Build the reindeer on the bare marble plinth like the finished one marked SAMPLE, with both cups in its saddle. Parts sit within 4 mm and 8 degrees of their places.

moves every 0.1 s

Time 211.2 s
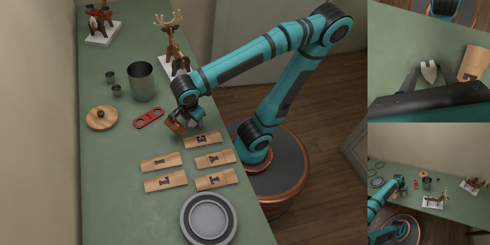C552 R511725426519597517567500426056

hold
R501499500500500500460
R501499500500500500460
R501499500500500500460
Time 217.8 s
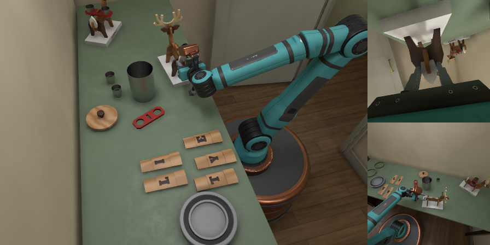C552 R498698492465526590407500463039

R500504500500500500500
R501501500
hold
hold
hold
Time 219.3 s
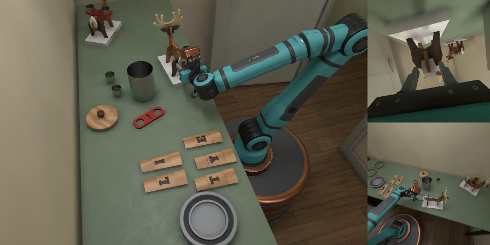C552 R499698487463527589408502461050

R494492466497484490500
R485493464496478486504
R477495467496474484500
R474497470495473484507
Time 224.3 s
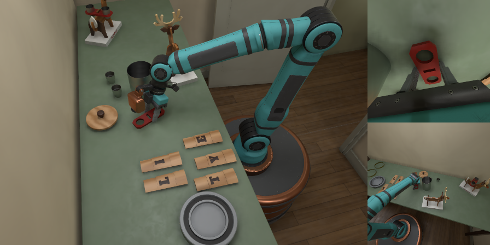C552 R463724434473594479563500422051

R501479500
R500473500
R501469500
R501474500
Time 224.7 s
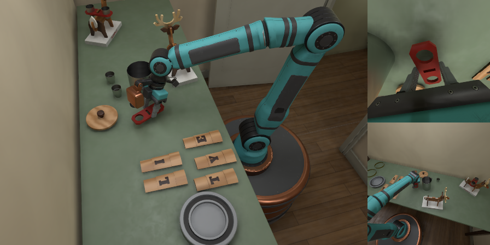C552 R463716434473594479563500422051

R501483500
hold
hold
hold
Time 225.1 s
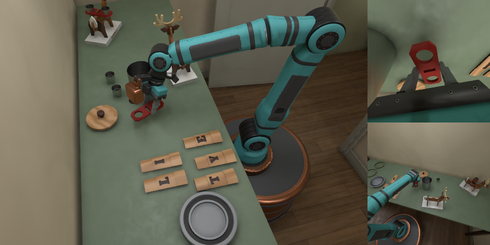C552 R463713433473594479563500422051

hold
R502494501
R505487502
R514476505499500501500
R524467511499501502500
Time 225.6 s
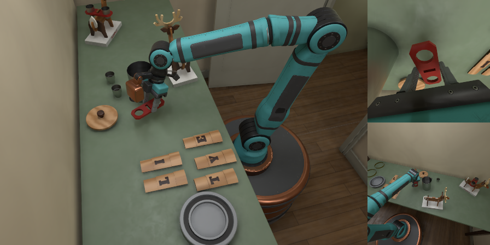C552 R465709434473594479563500422051

R536460521498503503500
R544456531498505504500
R546457541497507506500
R543459548497507506500
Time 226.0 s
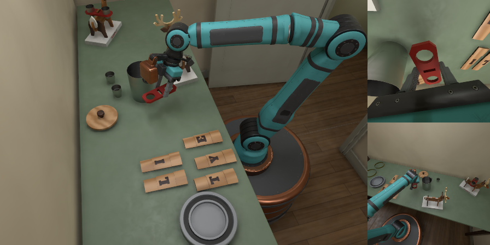C552 R479694444467592477559501419051

R535464552497507506500
R528468554497507506500
R521473556497507506500
R517477558497507506500
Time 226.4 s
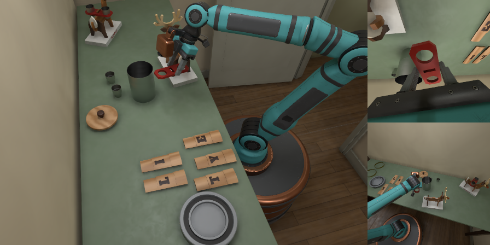C552 R490683462458588476552501414051

R512482560497507506500
R508487563497507506500
R505492566497507505500
R501500569497507505500
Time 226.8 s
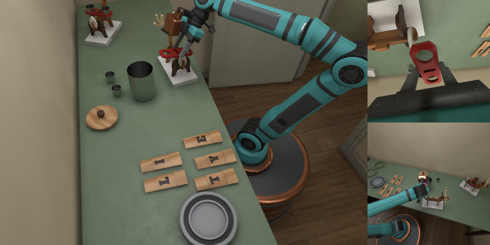C552 R493677483450583476544501410051

R499509570498507505500
R498519562498506504500
R499523550499504503500
R500521533499503502500
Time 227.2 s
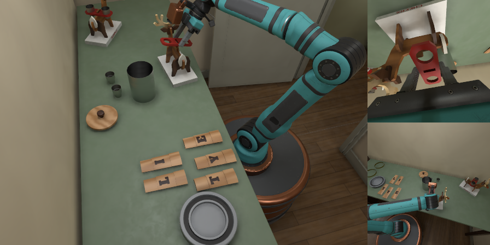C552 R493681503444580477538500408051

R500516520
R501509510
hold
hold
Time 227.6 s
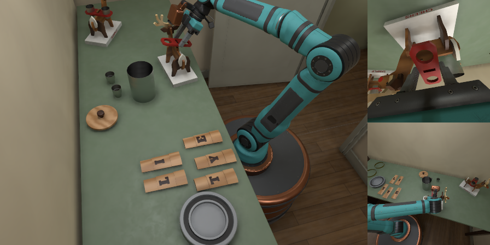C552 R493686510443579478537500407051

hold
R501503499
R502506499
R502507500
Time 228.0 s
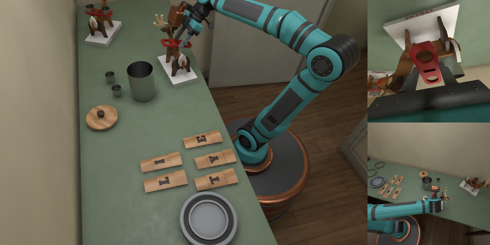C552 R493688510443579478537500407051

R502506500
hold
R500501500
R499499499
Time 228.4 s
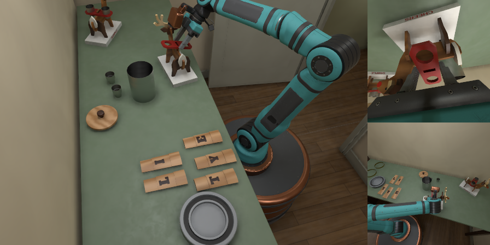C552 R493690510443579478537500407051

R497499498501500498500
R497499498502500494500
R498499499504500490500
R499500500505500487500
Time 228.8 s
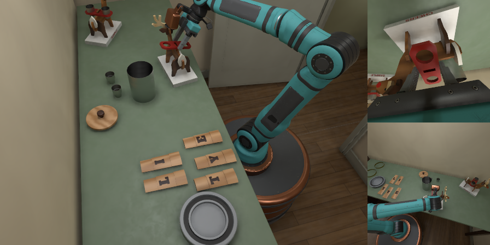C552 R492690509449584480537500407051

R500500500506500486500
R501501500506500487500
R502502500505500489500
R503502500504500491500
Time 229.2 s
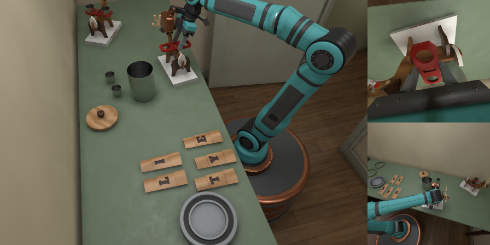C552 R492690509462591486537501407051

R503502501502500493500
R503501501501500496500
hold
hold
hold
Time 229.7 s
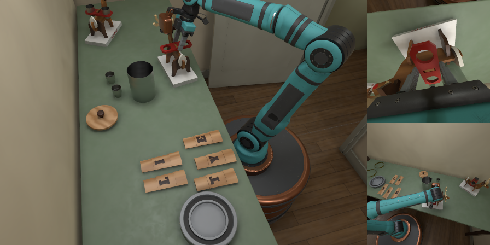C552 R492691510468594487537500407051

hold
hold
R502499499
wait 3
R501502500
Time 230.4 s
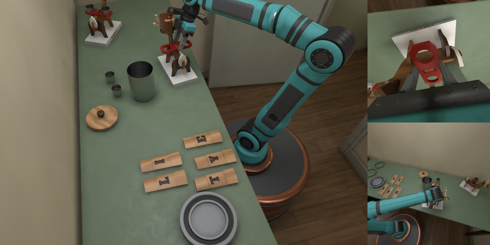C552 R493691510468594487537500407051

R501505500
R501507500
R501506500500500500511
hold
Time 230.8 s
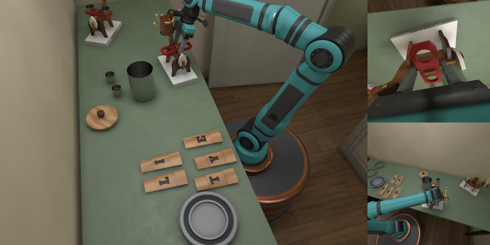C552 R493694510468594487537500407062

hold
hold
hold
hold
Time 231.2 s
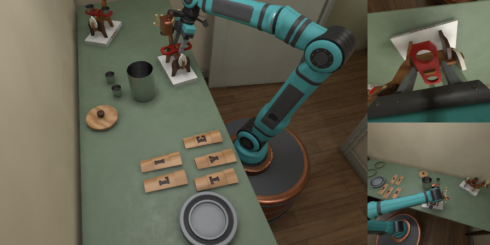C552 R493694510468594487537500407062

R503493500
R505486500
R503473495500496500500
R498464487500491500500
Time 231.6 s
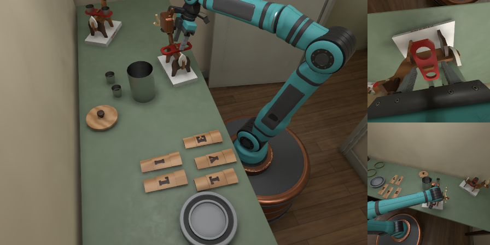C552 R493688509468594487539500408062

R482460474500484501500
R468463463499478501500
R455472459499473500500
R448480461498470500503
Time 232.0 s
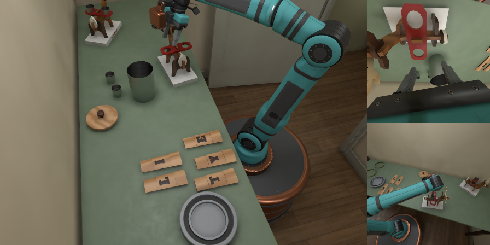C552 R482676497473594479562500422062

R443490468498468500500
R442497475498468501500
R442506483498467501500
R444512489498468501500
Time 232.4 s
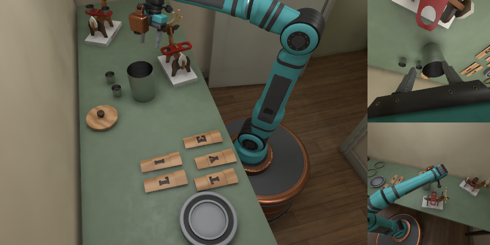C552 R461676489483593469588500452065

R446518495498468500500
R448522499498468500500
R451527502498468501500
R453532504498469501500
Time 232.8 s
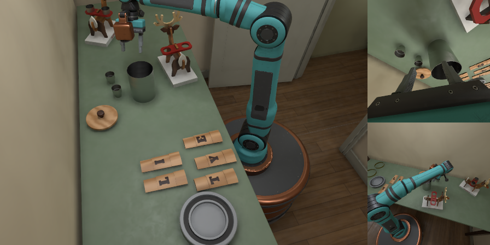C552 R442684489497593463599499489065

R455537501499470501500
R458540495499470500500
R463541481499471500500
R470538467499473500500
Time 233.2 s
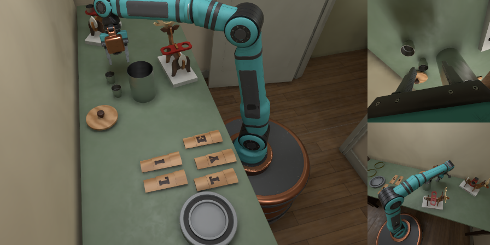C552 R427699486511592462597499526065

R480529457499477501500
R489518456499482501500
R496509465499488501500
R500504476500493500500
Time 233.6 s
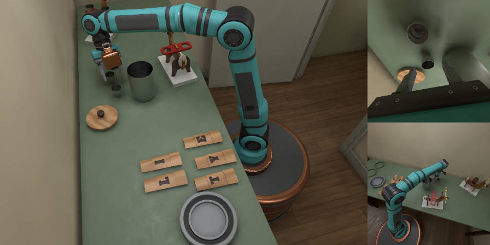C552 R423706472518592465589500546065

R501501487
hold
hold
hold
R503507496
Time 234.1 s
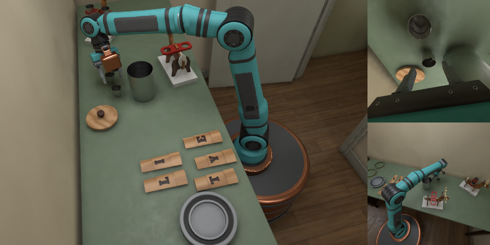C552 R423706470519592465588500547065

R505516493
R506522490
R506521490500500501500
R505518491
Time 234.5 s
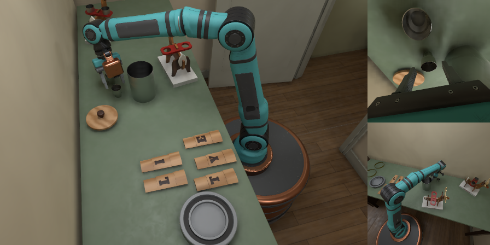C552 R424712468519592465588500547065

R505514493
R503509496
R503505497
R502502498
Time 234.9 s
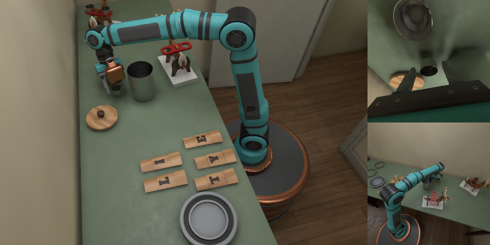C552 R425717465518592465588500547065

hold
hold
R501499500500500500460
R501499500500500500460
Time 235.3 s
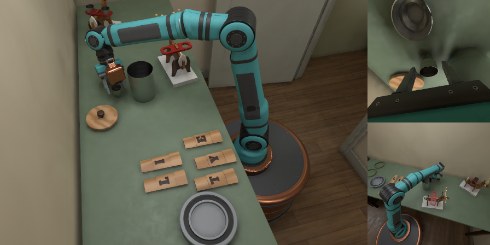C552 R425718465518592465588500547056

R501499500500500500460
R501499499500500500490
R501498499500500500490
R501495499500500500490
R501490499
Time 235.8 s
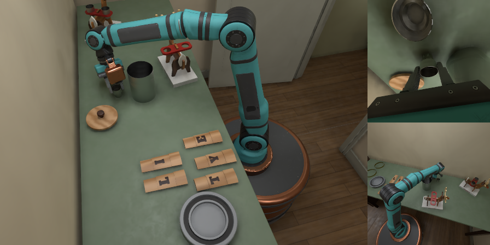C552 R425717465518592465588500547042

R501482499
R502476500
R501471500
R501470500
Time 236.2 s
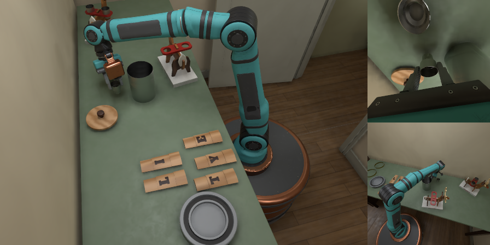C552 R425712465518592465588500547042

R501478499
hold
hold
hold
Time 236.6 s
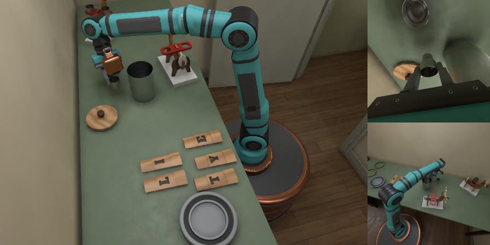C552 R425705465518592465588500547042

R501493500500501500500
R501486500500502500500
R501473500500506500500
R502461500500510500500
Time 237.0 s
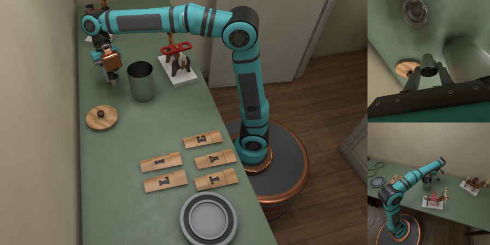C552 R425701465518592465590500544042

R503448503500516500500
R505441507500521501500
R510440513500525501500
R517444520500527500500
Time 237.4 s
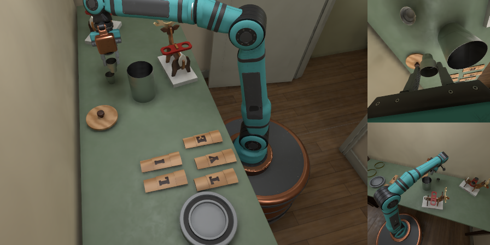C552 R426683468509592461597500522042

R527456527500528500500
R536470532500529500500
R543484534501530500500
R547494535501530500500
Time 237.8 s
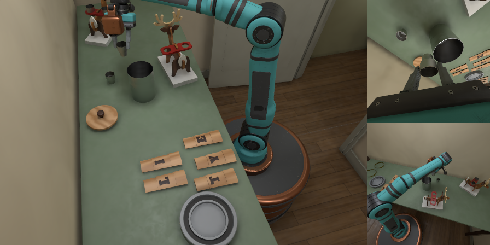C552 R440670480493592461598500482042

R549502533501530500500
R551507532501530500500
R553510530501530500500
R555511529501529500500
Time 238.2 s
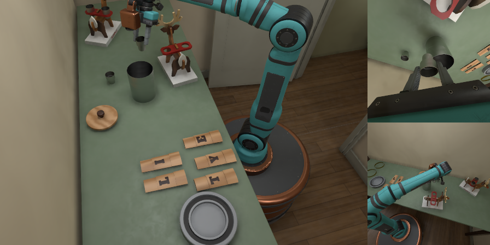C552 R455672490481592465588500452042

R557512528501528500500
R557512527501525500500
R551511524501521500500
R541510521501516499500
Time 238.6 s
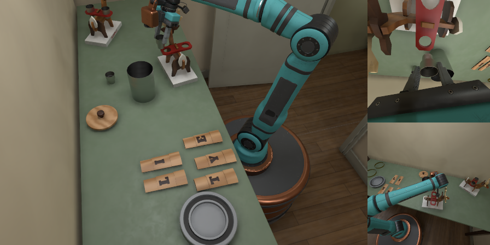C552 R476677500470592474566500425042

R525509516501510499500
R512507512500506499500
hold
R501501503500501500500
